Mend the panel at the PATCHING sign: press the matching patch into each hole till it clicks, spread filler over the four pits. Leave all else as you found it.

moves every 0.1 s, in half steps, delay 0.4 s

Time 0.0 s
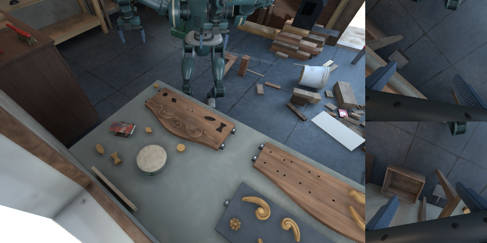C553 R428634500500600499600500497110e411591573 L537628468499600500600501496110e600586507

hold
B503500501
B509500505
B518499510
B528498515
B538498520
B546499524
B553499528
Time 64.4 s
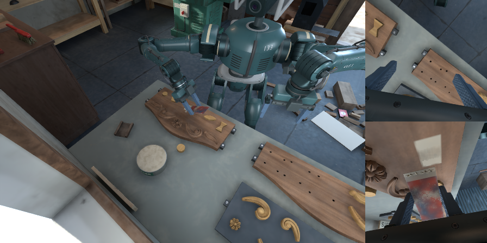C553 R509656386548579462562500579049e451625474 L584628349500600500597500476110e652587380

hold
hold
hold
R519502515499500498500
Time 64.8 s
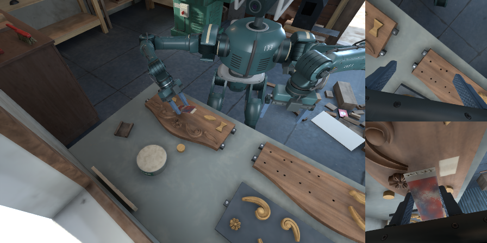C553 R498656387548579462562500579049e452625479 L584628349500600500597500476110e652587380

R538506531497500497500
R550512541496500495500
R551518543496500495500
R536522532498500494500
R519524518
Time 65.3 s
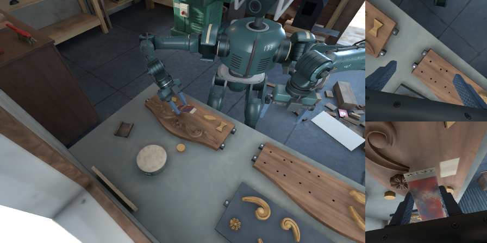C553 R500657389548579462562500579049e452625482 L584628349500600500597500476110e652587380

R505522506
R501518502
R499510498
R499508498500500500500
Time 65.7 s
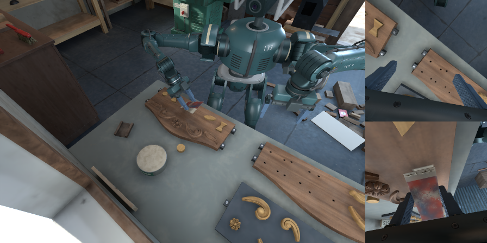C553 R509661397551576460562500578049e453624488 L584628349500600500597500476110e652587380

hold
hold
R508504493496500495500
R517502485495500491500
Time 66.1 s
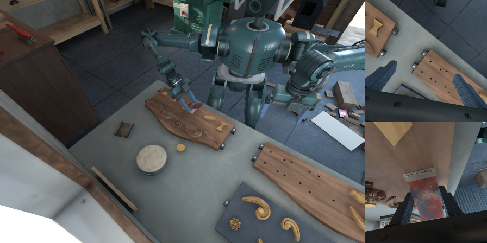C553 R510663397551576460562500579049e453624488 L584628349500600500597501476110e652587380

R525502480
R525502480
R525502480
R525502480
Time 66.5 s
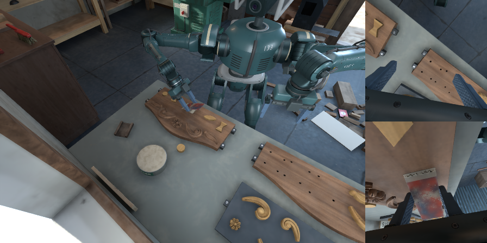C553 R511663396552575458562501578049e453625488 L584628349500600500597500476110e652587380

R525504480499500498500
R525504480
R524502479
R524502479
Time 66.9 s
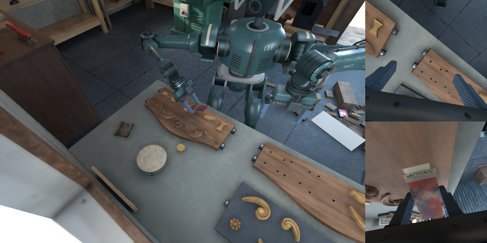C553 R516663392553573458562500579049e452626481 L584628349500600500597500476110e652587380

R524502479
R521498481e499498469
R505480488
R480460496
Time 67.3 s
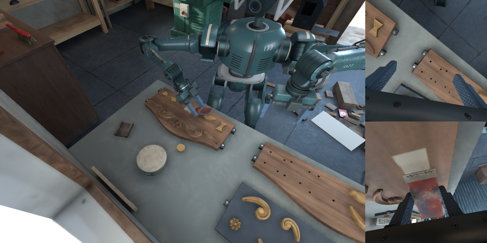C553 R521663388553573457562500578049e452627475 L584628349500600500597500476110e652587380

R449464502
R425478505
R415492506
R415496506
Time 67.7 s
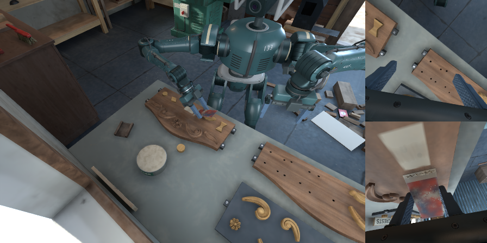C553 R522659386554573457562500578049e452626472 L584628349500600500597500476110e652587380

R429500504
R449502502
R474502501
R492500499
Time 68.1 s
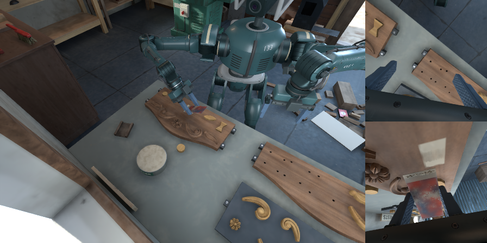C553 R507656386554573457562500579049e452625481 L584628349500600500597500476110e652587380

hold
hold
R523502511
R547508523499500498500
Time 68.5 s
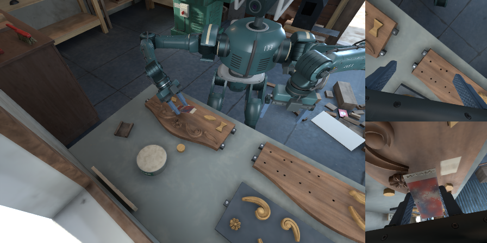C553 R498657387554573457562500579049e452625483 L584628349500600500597500476110e652587380

R563512532
R563516532
R548520524499500498500
R525522513
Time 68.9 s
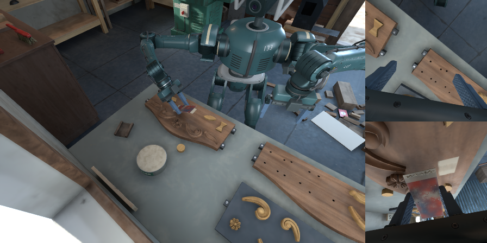C553 R503657389554573457562500578049e452625484 L584628349500600500597500476110e652587380

R508522506
R503518500
R506512495
R512506489
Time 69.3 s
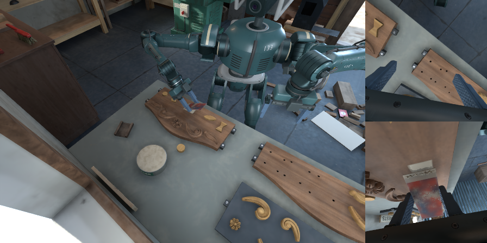C553 R513661394554572456562501578049e453625487 L584628349500600500597500476110e652587380

R518506487
R518504487
R518504487
R517504485
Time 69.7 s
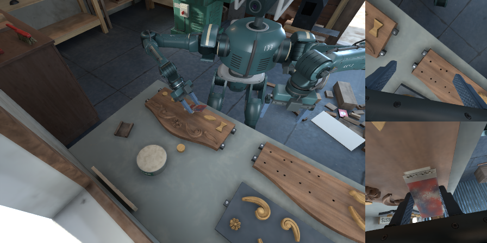C553 R514663393554572457562501578049e452625485 L584628349500600500597500476110e652587380

R517504485
R517504485
R517504485
R515506487
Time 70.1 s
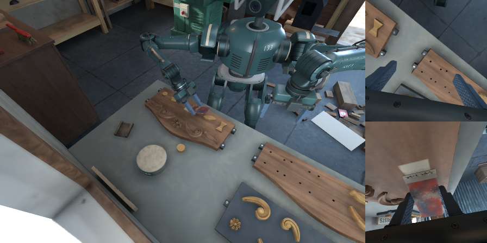C553 R517664391554572457562501578049e452626481 L584628349500600500597500476110e652587380

R511504491
hold
hold
hold
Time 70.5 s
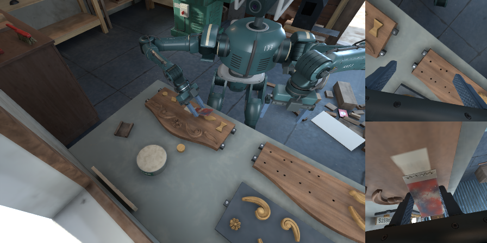C553 R520664388554572457562501578049e452627476 L584628349500600500597500476110e652587380

R497484497502508499500
R490468495503520500500
R474466491504530505500
R458478489505536506500
R448488487504538505500
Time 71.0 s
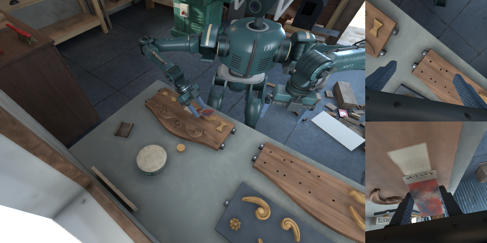C553 R521664388554572456562500578049e452627476 L584628349500600500597500476110e652587380

R446492487504538505500
R446496487507538505500
R446498487507540505500
R447500488505540503500
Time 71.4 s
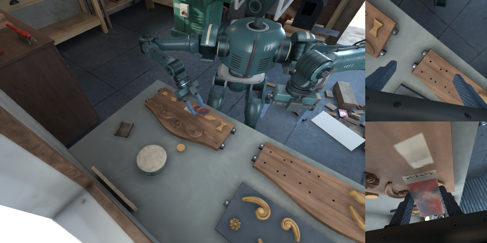C553 R514658386541575448578500562049e452626478 L584628349500600500597500476110e652587380

R445500489507538502500
R445502489507538502500
R445502489507540502500e499492490 Le500500500
R447502491507540502500
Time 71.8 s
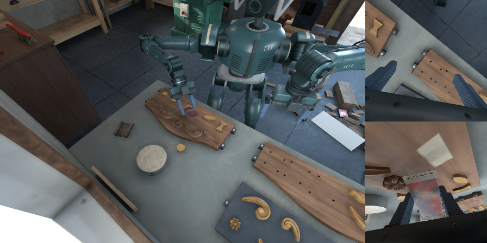C553 R502657383521578441594500534049e452625479 L584628349500600500597500476110e652587380

R447500491507540502500
R448502492508538501500
R447500491508538501500
R447500491507538499500
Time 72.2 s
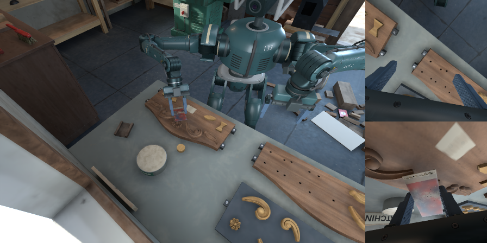C553 R491658381506581442600500510049e452624477 L584628349500600500597500476110e652587380

R448502492507538499500
R449502494507540499500
R449500494506540498500
R449500494506538498500
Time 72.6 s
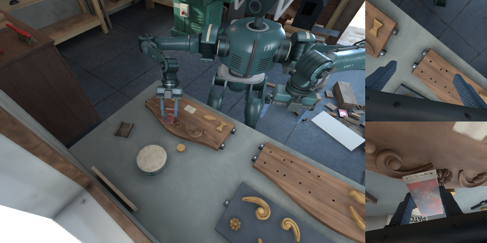C553 R480658379490584447598500482049e452624473 L584628349500600500597500476110e652587380

R449500494506538498500
R449500494506538498500
R449500494506538498500
R449502494505538496500
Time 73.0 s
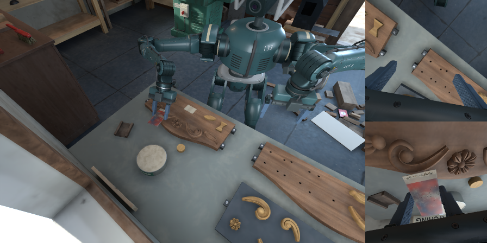C553 R469658377478587456589500454049e452624468 L584628349500600500597500476110e652587380

R451500493505540496500
R449500494505540496500
R452500494503538495500
R452500494503538495500e506492473
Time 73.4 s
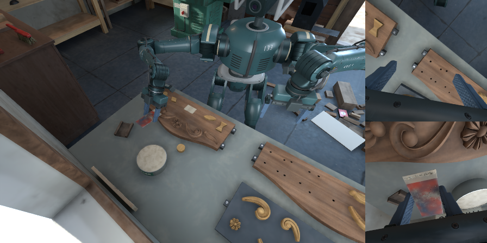C553 R457658376469590469570500429049e452624463 L584628349500600500597500476110e652587380

R452500494503538495500
R454502493503538495500
R455506494503538495500
R455506494500540494500
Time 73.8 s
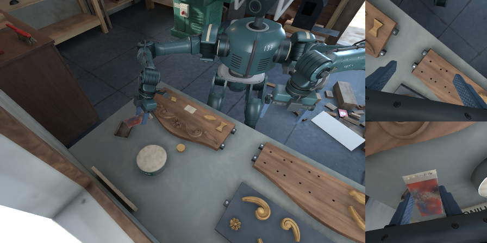C553 R448659375466592480550500414049e453624457 L584628349500600500597500476110e652586380

R455508494500540494500
R458514495500538494500
R461522495500538494500
R470532497500538494500
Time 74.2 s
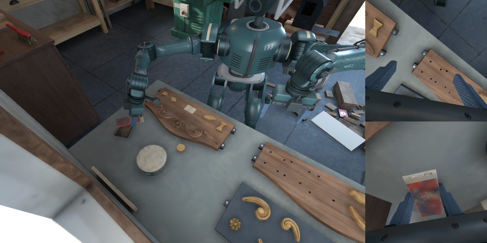C553 R437659373467594493520500402049e455623450 L584628349500600500597500476110e652586379

R482536497499534496500
R492534499499526496500
R498528501499520496500
R503526500499510498500
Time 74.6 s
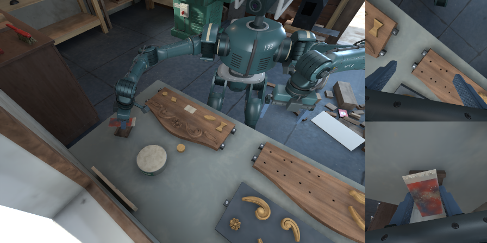C553 R429664372471596503491500400049e458625443 L584628349500600500597500476110e652586379

R500524500e498504504
R498514501e497496503
R500504500e499496498
hold
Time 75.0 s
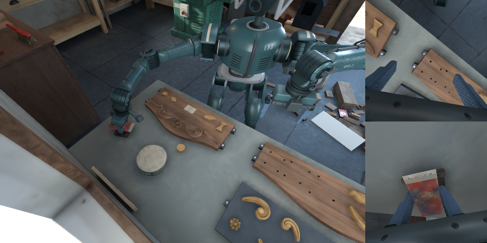C553 R428670372474596506477500403049e459627441 L584628349500600500597500476110e652586379

hold
R500500500500500500523
hold
hold
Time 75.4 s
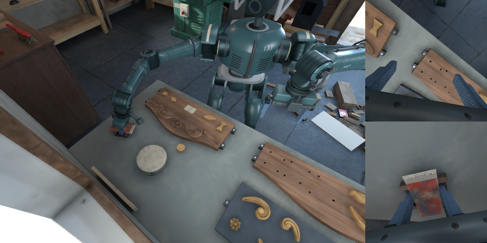C553 R428672372474596506477500403049e458627442 L584628349500600500597500476110e652587380

hold
hold
hold
hold
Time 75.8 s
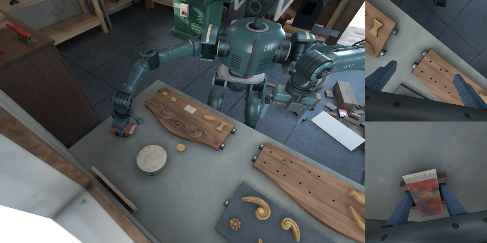C553 R428673372474596506477500403066e458627441 L584628349500600500597500476110e652587380

hold
R500496500
R500482500
R500462500500500497500
R503436500498500491500
R506418500495500486500
R511408504496500480500
